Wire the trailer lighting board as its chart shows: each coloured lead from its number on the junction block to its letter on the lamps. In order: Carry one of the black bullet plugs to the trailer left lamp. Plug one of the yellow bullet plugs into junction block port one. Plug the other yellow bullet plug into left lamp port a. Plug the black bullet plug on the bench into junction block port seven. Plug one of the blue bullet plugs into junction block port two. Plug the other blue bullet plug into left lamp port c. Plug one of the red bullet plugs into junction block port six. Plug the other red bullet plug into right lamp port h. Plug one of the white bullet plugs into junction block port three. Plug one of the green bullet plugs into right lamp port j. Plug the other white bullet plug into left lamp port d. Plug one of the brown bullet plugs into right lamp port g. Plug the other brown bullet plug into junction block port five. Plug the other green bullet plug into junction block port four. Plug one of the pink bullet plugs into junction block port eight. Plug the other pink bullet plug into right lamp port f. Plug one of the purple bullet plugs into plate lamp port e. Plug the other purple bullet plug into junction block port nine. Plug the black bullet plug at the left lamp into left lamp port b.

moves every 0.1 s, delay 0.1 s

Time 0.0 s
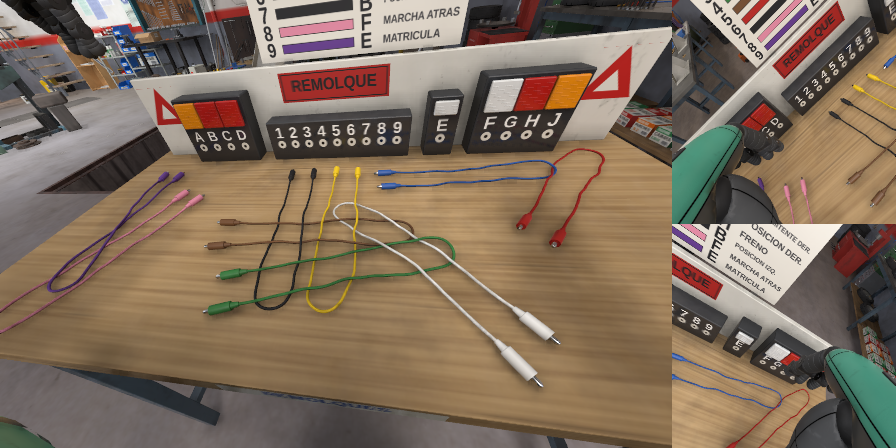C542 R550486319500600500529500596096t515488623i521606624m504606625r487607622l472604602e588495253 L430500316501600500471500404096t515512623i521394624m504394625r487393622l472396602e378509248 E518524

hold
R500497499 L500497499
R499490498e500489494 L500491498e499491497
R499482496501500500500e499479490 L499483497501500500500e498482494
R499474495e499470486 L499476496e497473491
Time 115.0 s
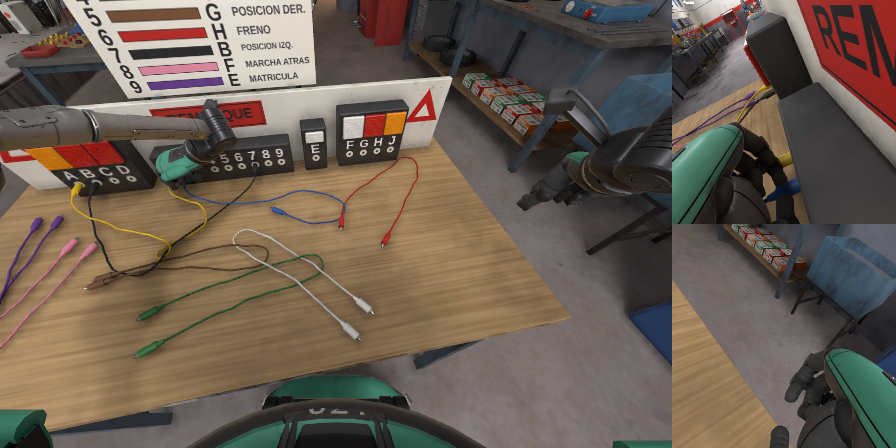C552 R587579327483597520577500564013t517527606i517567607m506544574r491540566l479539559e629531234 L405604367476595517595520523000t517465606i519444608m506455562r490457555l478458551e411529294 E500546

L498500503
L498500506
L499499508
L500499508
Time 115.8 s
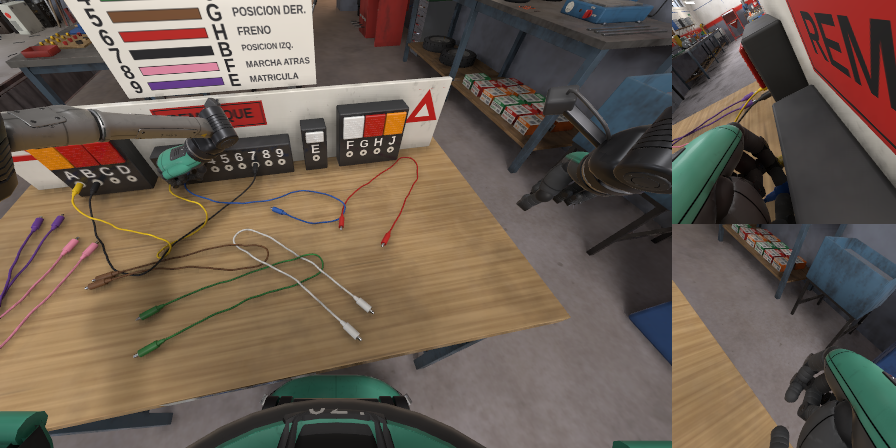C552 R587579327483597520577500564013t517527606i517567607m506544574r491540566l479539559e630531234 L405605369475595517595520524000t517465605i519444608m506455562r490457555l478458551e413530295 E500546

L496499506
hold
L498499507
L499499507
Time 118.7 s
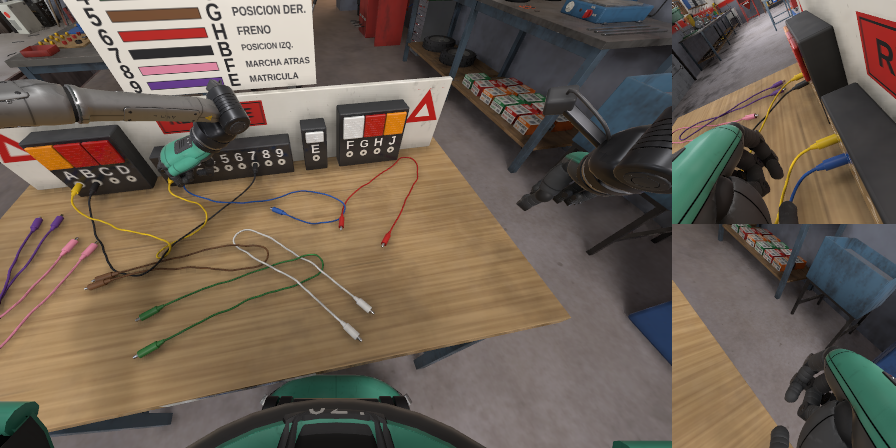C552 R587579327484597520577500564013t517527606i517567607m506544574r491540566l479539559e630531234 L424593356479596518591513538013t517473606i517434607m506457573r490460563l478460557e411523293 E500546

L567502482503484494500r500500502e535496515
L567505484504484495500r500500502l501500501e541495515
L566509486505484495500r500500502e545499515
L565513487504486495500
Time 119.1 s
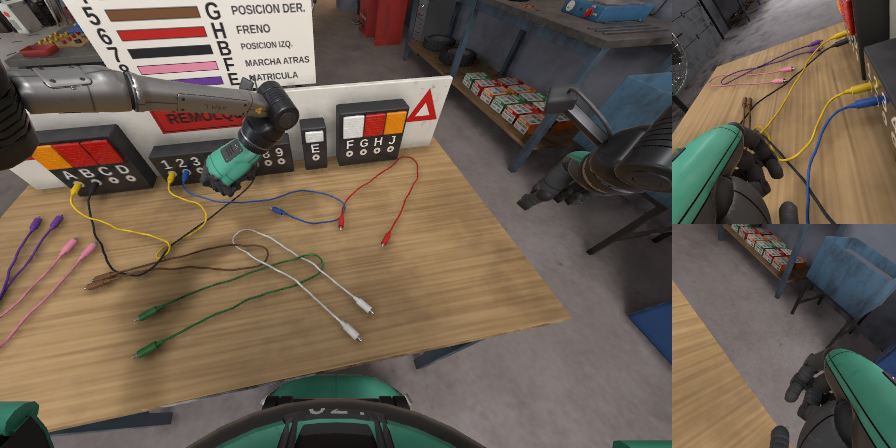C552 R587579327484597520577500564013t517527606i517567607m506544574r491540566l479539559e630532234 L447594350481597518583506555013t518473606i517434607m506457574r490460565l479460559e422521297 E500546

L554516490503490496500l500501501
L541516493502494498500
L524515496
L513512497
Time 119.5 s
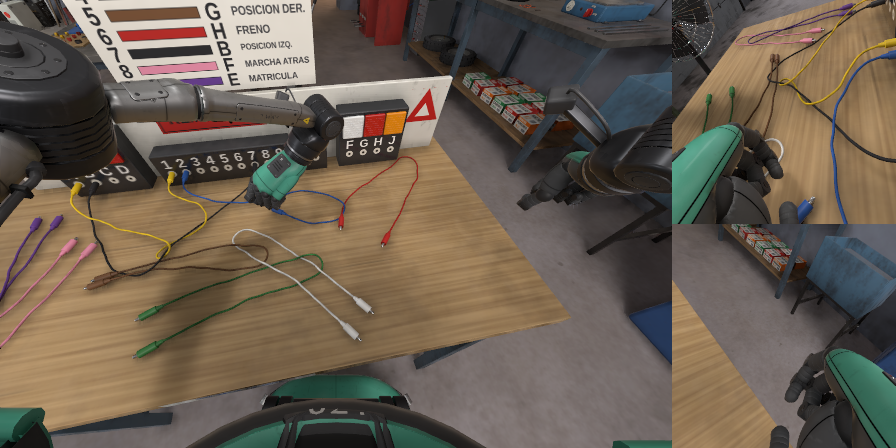C552 R587579327483597520577500564013t517527606i517567607m506544574r491540566l479539559e629531234 L466600347482596520576501565013t518473606i517434607m506457574r490460566l479461560e436525301 E500546

L505507499500500499500
hold
hold
hold
L498512501
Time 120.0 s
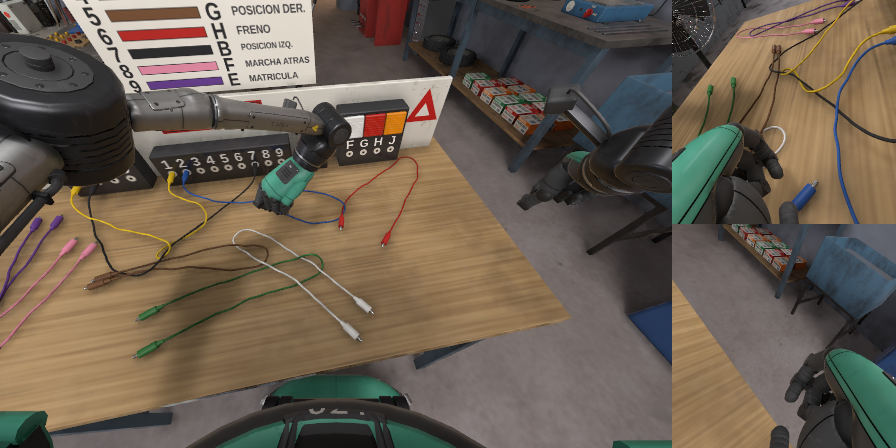C552 R587579327483597520577500564013t517527606i517567607m506544574r491540566l479539559e630531234 L468602346483597519575500566013t518473606i517434607m506457574r490460566l479461560e439528302 E500546

L497524503500501500500
L497528503
L499520502
L499513500
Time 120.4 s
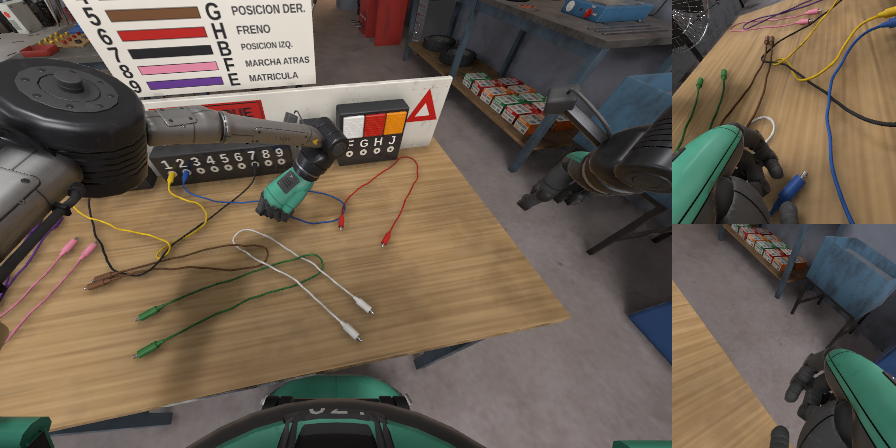C552 R587579327483597520577500564013t517527606i517567607m506544574r491540566l479539559e630531234 L468610347483597519576500565013t518473606i517434607m506457574r490460566l479461560e441532302 E500546

L499507500
L500504500
hold
hold
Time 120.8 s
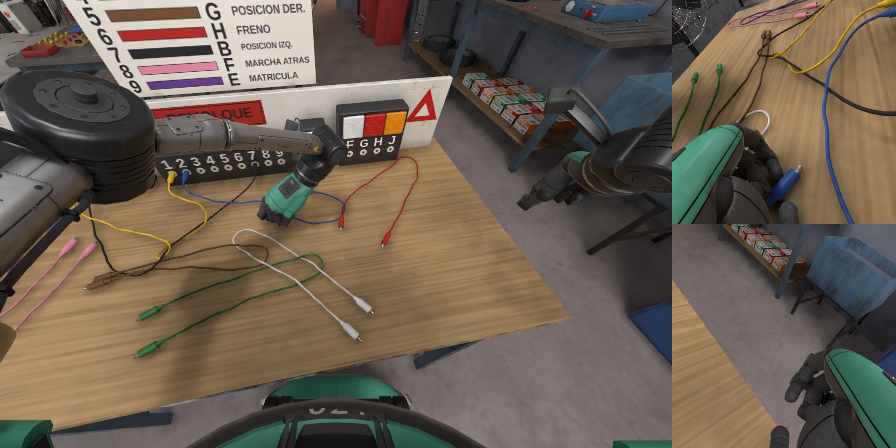C552 R587579327483597520577500564013t517527606i517567607m506544574r491540566l479539559e630531234 L468613348483597520576500565013t518473606i517434607m506457574r490460566l479461560e442534302 E500546

hold
Lt500495500i501505500
L500501499
hold
Li500505500
hold
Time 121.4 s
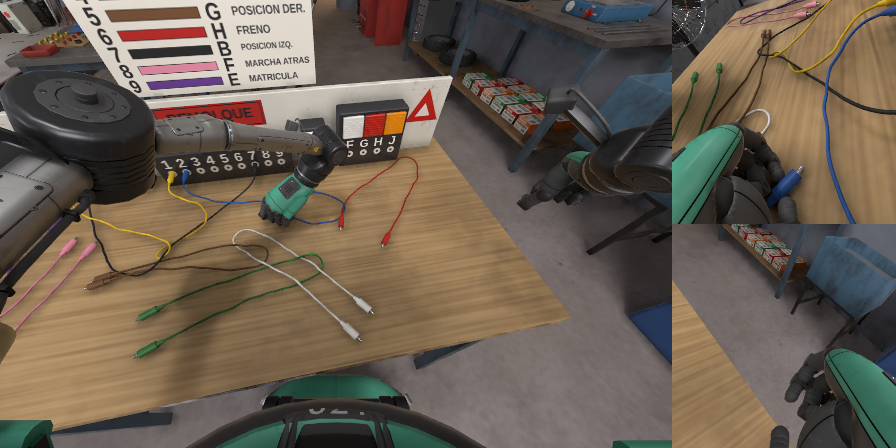C552 R587579327483597520577500564013t517527606i517567607m506544574r491540566l479539559e630531234 L468614347483597520576500565006t518468606i518438607m506457574r490460566l479461560e442534302 E500546

L499500500t499498500i500505500
L499498500t500499499i501503498
L500496500t501490495i502510494m500500498r500500498l500499498
L501492499t502482490i503516489m500500497r500500497l501500497
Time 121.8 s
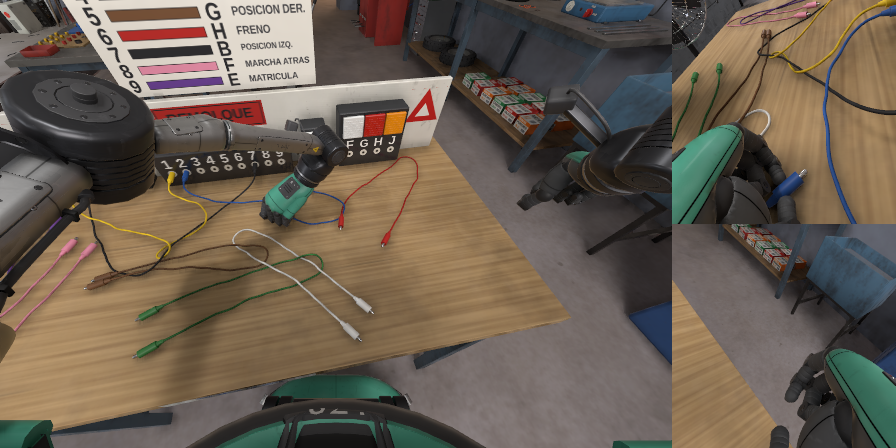C552 R587579327483597520577500564013t517527606i517567607m506544574r491540566l479539559e630531234 L468613347483597520576500565004t518468606i519442607m506457574r490460566l479461560e441534302 E500546

L501488499t502485493i503513493m500500497l501499497
L501483498t502489496i502510496m500500497r500500497l501499497
L502479498t502492497i501508497m500500497r500500497
L502477497m500500497l500500498
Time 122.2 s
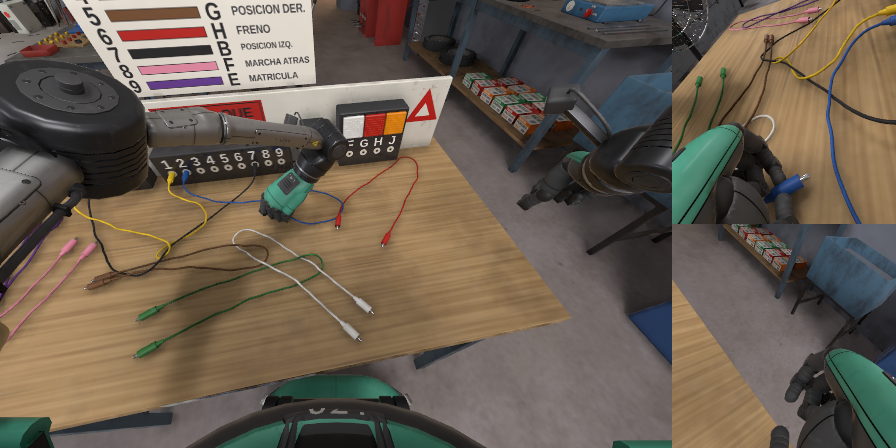C552 R587579327483597520577500564013t517527606i517567607m506544574r491540566l479539559e630531234 L468608347483597520576500565000t517465605i519443607m507457570r490460562l479460556e440530302 E500546

L502479498m500500497r500500497l500500498
L501486499
Lm500500497r500499497l500499498
hold
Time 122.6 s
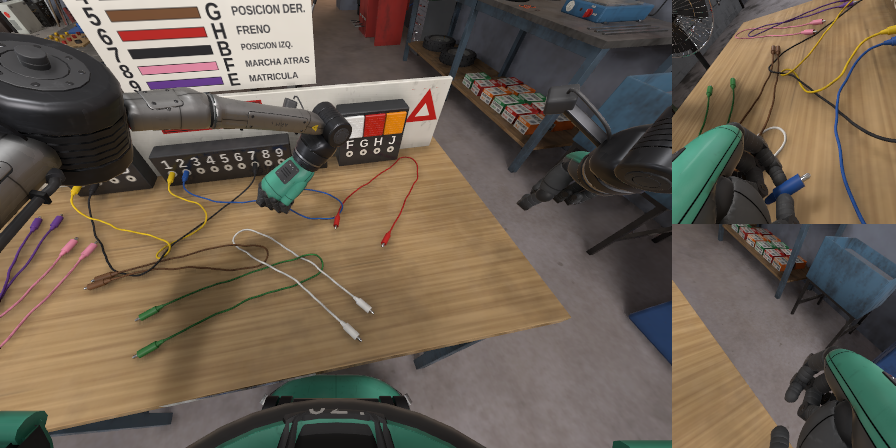C552 R587579327483597520577500564013t517527606i517567607m506544574r491540566l479539559e630531234 L469601346483597520576500565001t517465606i519443607m507457566r490460559l479460554e439527302 E500546

hold
Lm500499498r499499498l500499498
hold
hold
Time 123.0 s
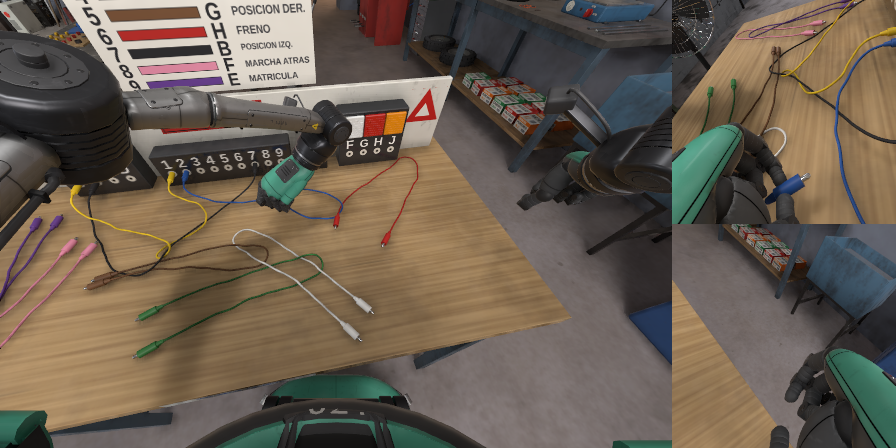C552 R587579327483597520577500564013t517527606i517567607m506544574r491540566l479539559e630531234 L469601346483597520576500565001t517465606i519443607m507456564r490459557l478459552e439527302 E500546

Lt502491496m500499499r500498499
hold
hold
hold
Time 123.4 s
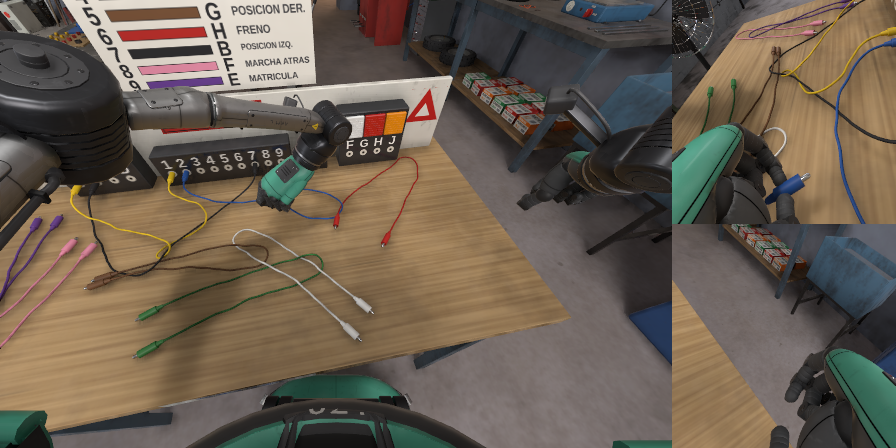C552 R587579327483597520577500564013t517527606i517567607m506544574r491540566l479539559e630531234 L469601346483597520576500565002t517465606i519443607m507455563r490457556l478458551e439527302 E500546

hold
hold
hold
hold
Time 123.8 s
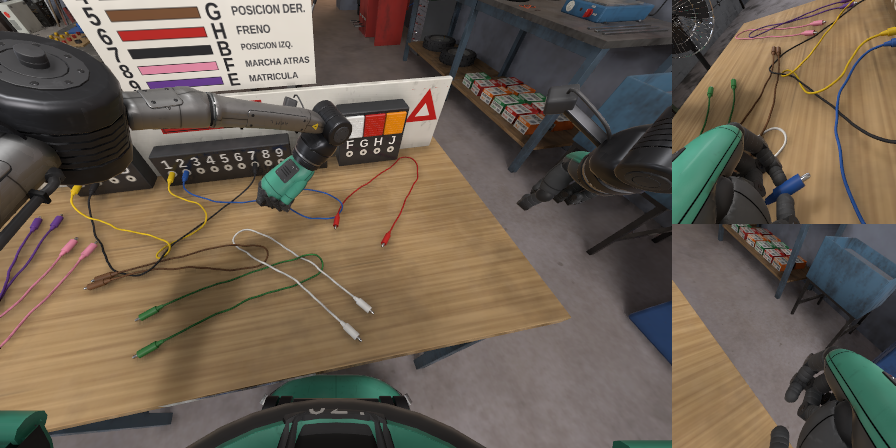C552 R587579327483597520577500564013t517527606i517567607m506544574r491540566l479539559e630531234 L469601346483597520576500565002t517465606i519443607m507455562r490457556l478458551e439527302 E500546

L494490499500501500500
L485481499500502500500
L468476499500505501500
L454479498500507502500
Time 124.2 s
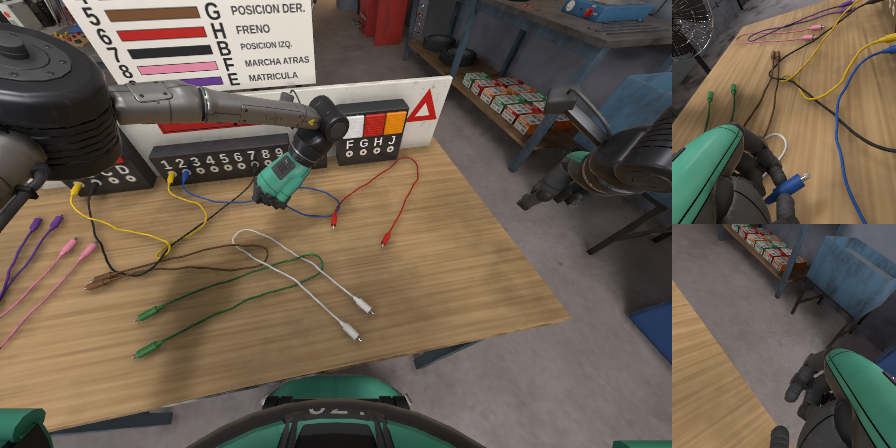C552 R587579327483597520577500564013t517527606i517567607m506544574r491540566l479539559e629531234 L466598346483597520577500564002t517465606i519443607m507455562r490457556l478458551e436525301 E500546

L444484498500508503500t503490494i502509495
L441489498500509503500t503488493i502511494e458482483
L441493498499509504500t503486492i503513493
L441494498500509503500t502484491i503515491
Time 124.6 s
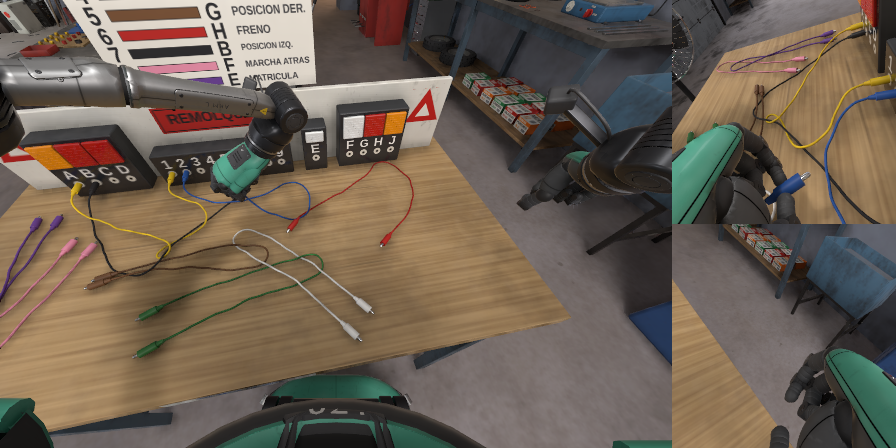C552 R587579327483597520576500564013t517527606i517567607m506544574r491540566l479539559e630531234 L446591345483596522583502555001t518465605i519443607m507455562r490457556l478458551e420518296 E500546

L441496498500509503500t503482490i504516490
L440498498500509503500t503480488i504518488
L441500498500508503500
L441502498500508503500t503481489
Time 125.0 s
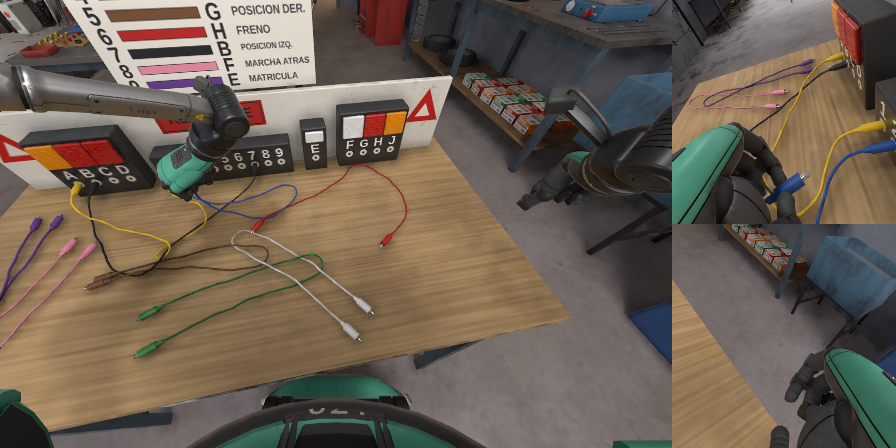C552 R587579327483597520576500564013t517527606i517567607m506544574r491540566l479539559e630531234 L419590345482595525590506542000t519465605i519444607m507455562r490457556l478458551e400514283 E500546

L441503499501508503500t503480488i504519488e465510469
L441504499501508503500t503479487i505520487e464520467
L441505499501507503500e467524466
Re500503500 L440507500501507503500e473523467
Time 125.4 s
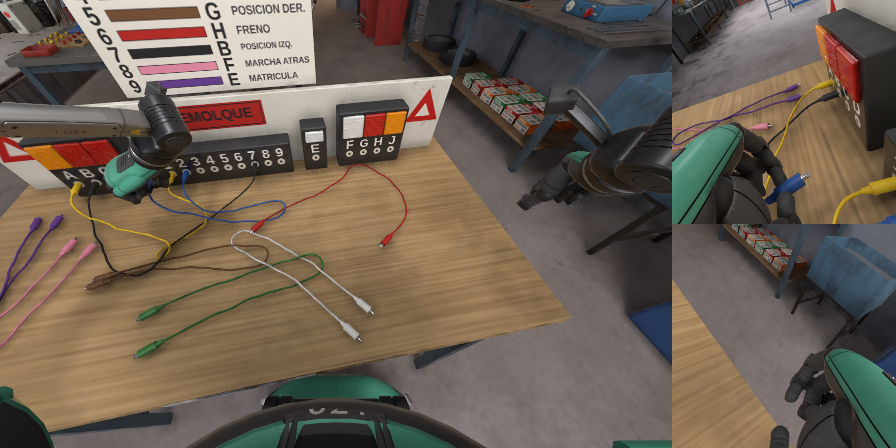C552 R587579327483597520577500564013t517527606i517567607m506544574r491540566l479539559e630531234 L399591345482594527594509533000t519465605i519444608m507455562r490457556l478458551e389518274 E500546

L441510501501506502500e479522470
L443511502501505502500e484516474
L453513503501504502500e491512484
L465513504e495512491
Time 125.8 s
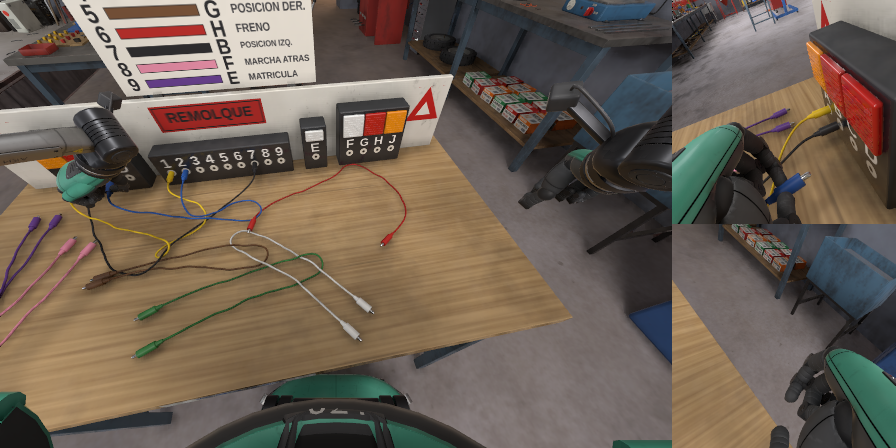C552 R587578327483597520577500564013t517527606i517567607m506544574r491540566l479539559e630531233 L375594345482594530596511525000t519465606i519444608m507455562r490457556l478458551e381526262 E500546

L479512505
L488510504
Lt502481489i504518488
Lt502485492i503514491
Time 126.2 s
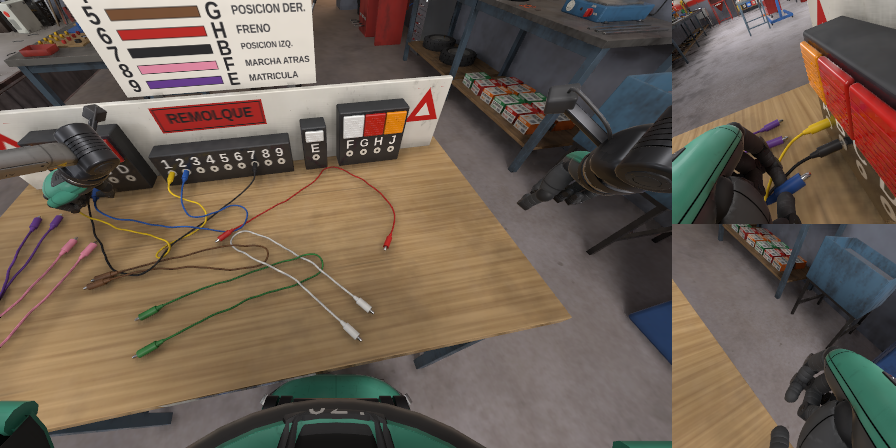C552 R587578327483597520577500564013t517527606i517567607m506544574r491540566l479539559e630531234 L365599347481593531597512523000t519465606i519444608m507455562r490457556l478458551e379529260 E500546

L501500500t501489495i502510494m500500499r500499499l500499499
L500500500t502490495
Li502509495
Lm500500501l500501501
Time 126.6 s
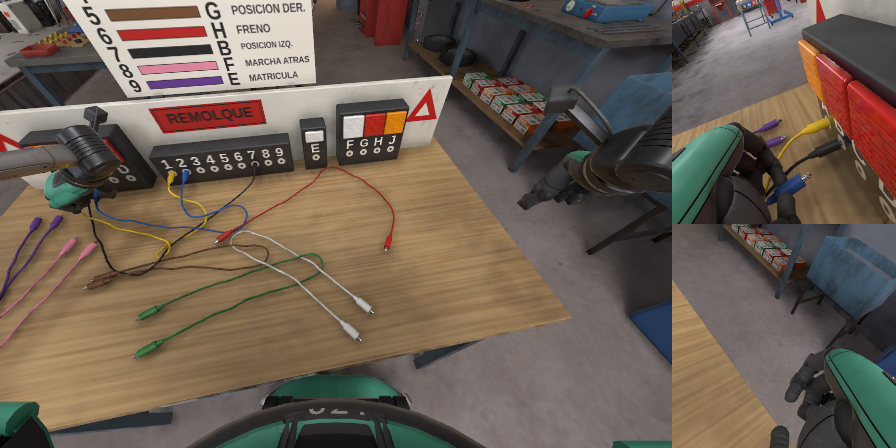C552 R587578327483597520577500564013t517527606i517567607m506544574r491540566l479539559e630531234 L365600347481593531596512523001t519465606i518444608m507455562r490456555l478457550e380529260 E500546

hold
hold
hold
hold
L498503506497504499500
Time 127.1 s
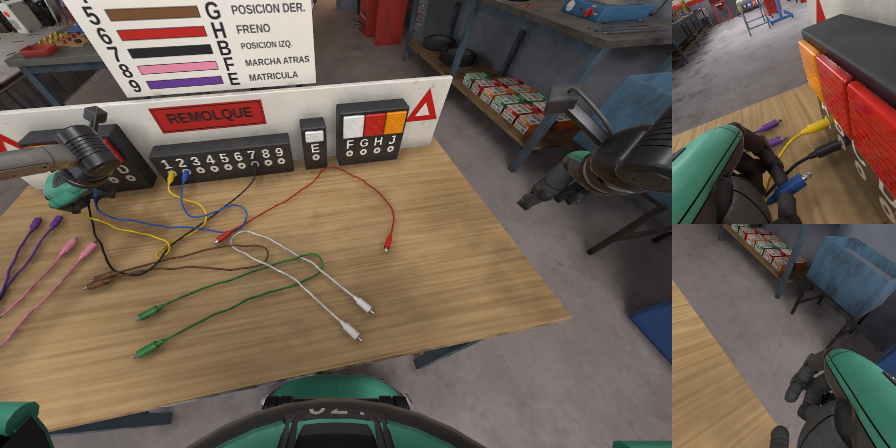C552 R587578327483597520577500564013t517527606i517567607m506544574r491540566l479539559e630531234 L365600347481593531596512524001t519465606i519444608m507455563r490456555l478458551e380529260 E500546

L496506513493508499500
L495508518491510499500
L496508519491510499500t501488494i502512493r500501501l501500500
L496506516493509499500t501485492i502514491
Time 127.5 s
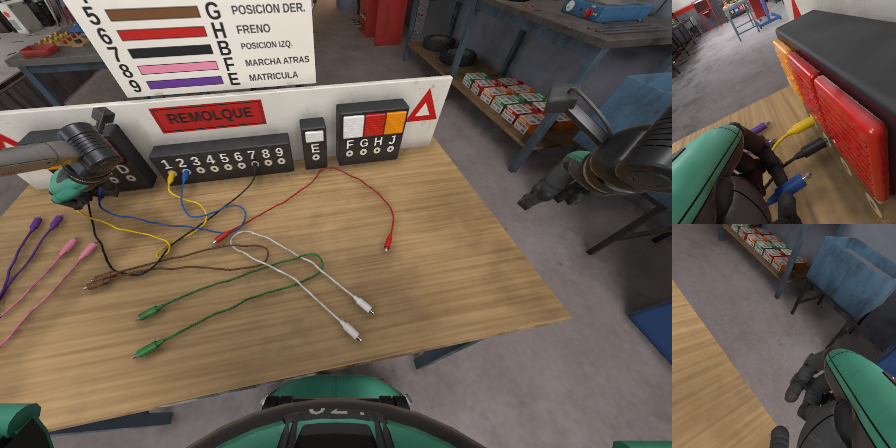C552 R587578327483597520577500564013t517527606i517567607m506544574r491540566l479539559e630531234 L363602352485596524598512513001t519465606i519444608m507455563r490456555l478458551e382530266 E500546

L497504512495506500500t501483491i503516490
L497501509t502481489i504517488
L499500507t502486492i503514491m500500499r499499499
L498500506t502490495i502510494
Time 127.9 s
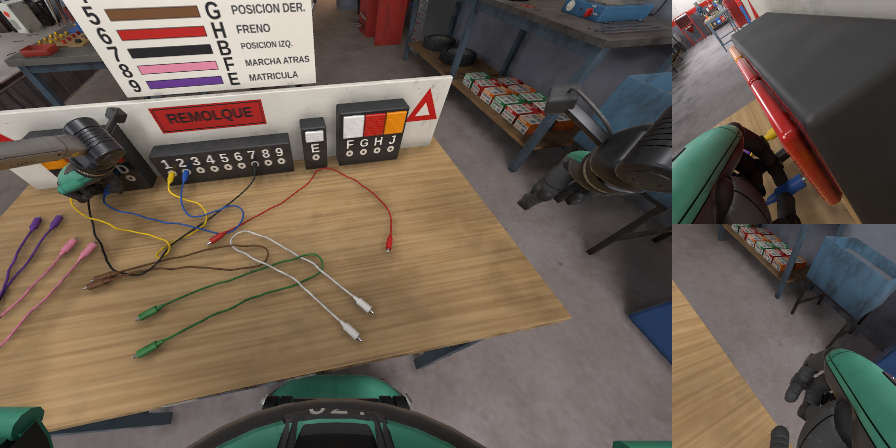C552 R587578327483597520577500564013t517527606i517567607m506544574r491540566l479539559e630531234 L362604357487597519599512505000t518465606i519444608m507455563r490457556l478458551e385530269 E500546

L499500506
L499499506t501490495i502510494
L499499507m500500501
Lt501488494i501513491
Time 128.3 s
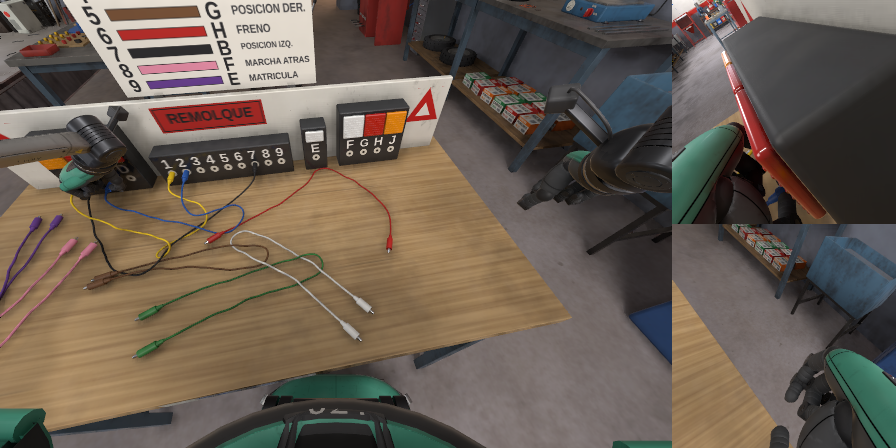C552 R587578327483597520577500564013t517527606i517567607m506544574r491540566l479539559e630531234 L362604359487597519599512505001t519465606i521443609m507455562r489456555l478458551e386530271 E500546

Lt503486493i503514491
Lt503484491i504516490
Lt503482489i504518488
Lt504480487i505519486
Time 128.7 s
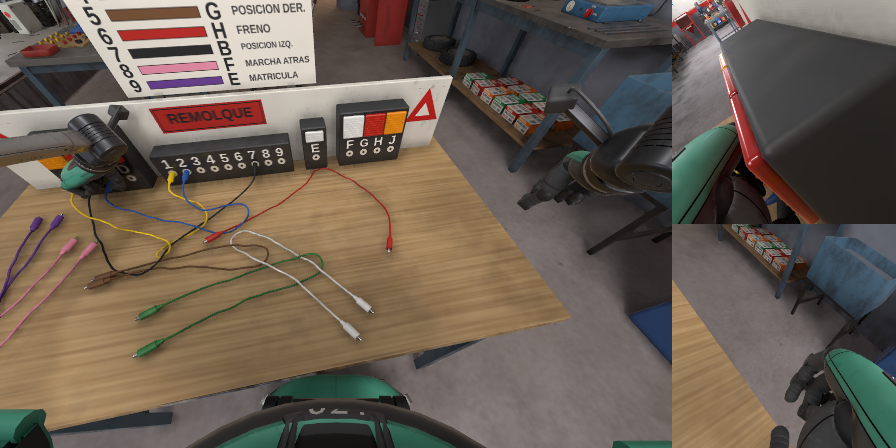C552 R587578327483597520577500564013t517527606i517567607m506544574r491540566l479539559e630531234 L362604360487597519599512505001t518465606i518444608m507455563r489456555l478458551e386531272 E500546

L501499503t504479487i505520485
L500499506
L500499508
L501499509
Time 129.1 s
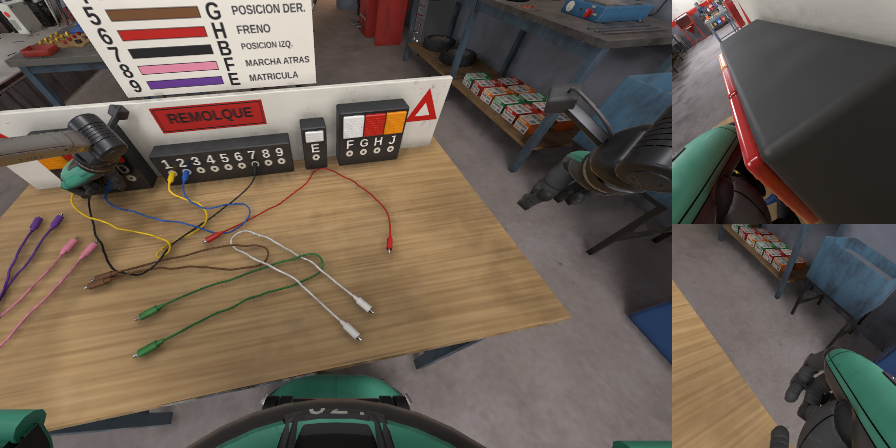C552 R587578327483597520577500564013t517527606i517567607m506544574r491540566l479539559e630531234 L361604360487597519599512505000t518465606i519444608m507455563r489456555l478458551e386531272 E500546

L502499509
L502500509
L501500508
L499499507
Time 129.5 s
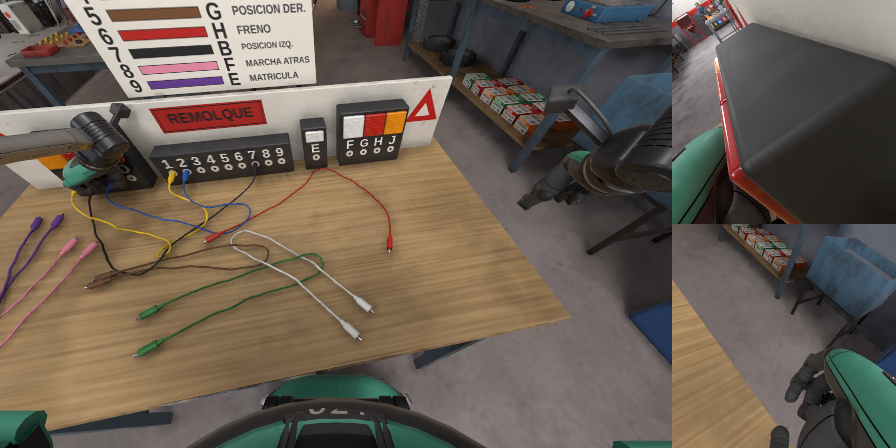C552 R587578327483597520577500564013t517527606i517567607m506544574r491540566l479539559e630531234 L361604362487597519599513506000t517464606i518444608m507455563r489456555l478458551e387531274 E500546

L497499507
hold
L498499508t503479487
L499499508
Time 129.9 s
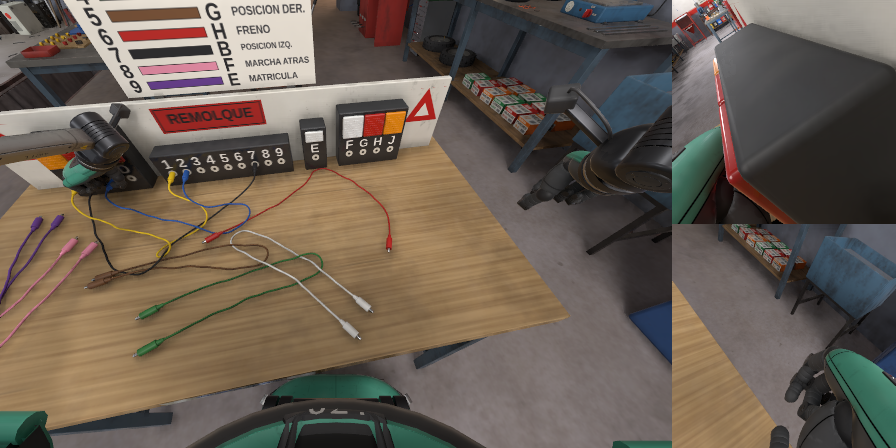C552 R587578327483597520577500564013t517527606i517567607m506544574r491540566l479539559e629531234 L361604362487597519599513505000t517465606i519444608m507455563r489456555l478458551e387531274 E500546

L500499509
hold
hold
hold
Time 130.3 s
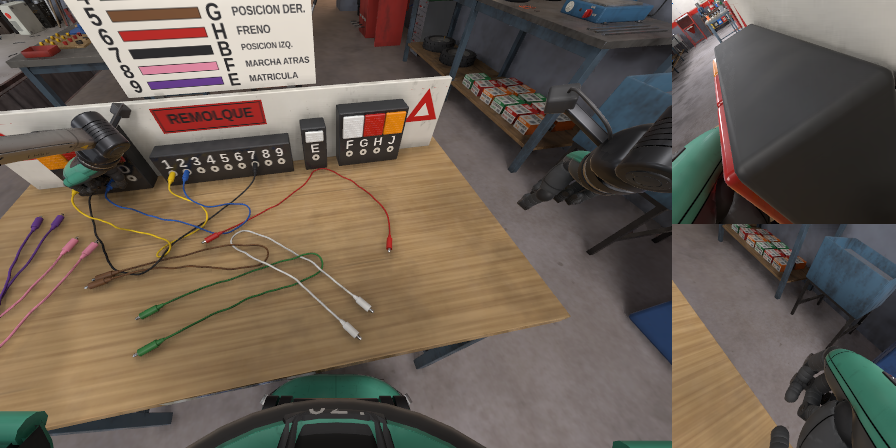C552 R587578327483597520577500564013t517527606i517567607m506544574r491540566l479539559e629531235 L361604362486597519599513505000t516465606i518444608m507455563r489456555l478458551e388531275 E500546

hold
L501500503
L501500500t503484491i503516490
L501500500t501494497i501506497
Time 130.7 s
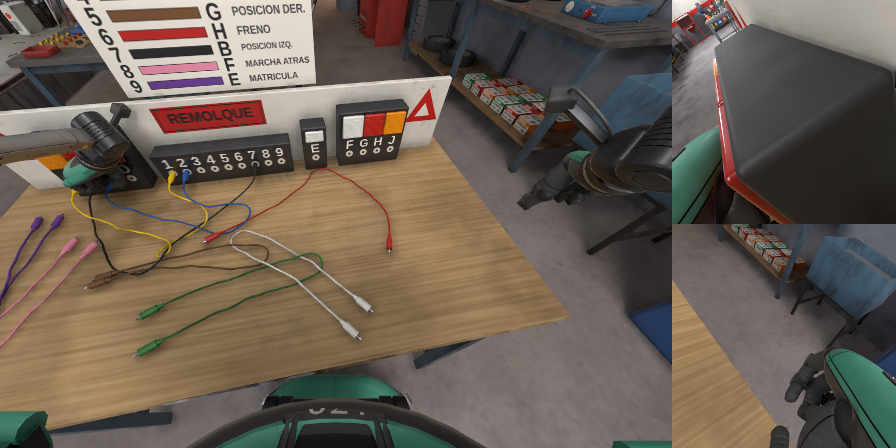C552 R587578327483597520577500564013t517527606i517567607m506544574r491540566l479539559e629531234 L361604362486597520599513506000t516464606i518444608m507455563r489456555l478458551e387531273 E500546

Lt499501500i500499500
L502500501t499502500
L501500501t500502500i500498499
Lt500503500
